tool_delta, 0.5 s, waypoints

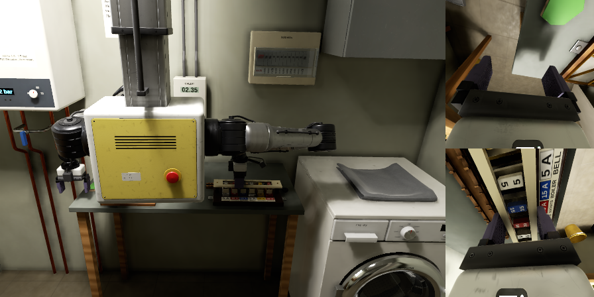R 83 622 1171, 0 100 0, 1 0 -100, 57. L -612 643 1120, 0 100 0, 100 0 6, 94. Base. Camera 698, 1 37 93, 100 -2 0

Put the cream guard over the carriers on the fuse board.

R501500510500500500515 L500500500 B500500500
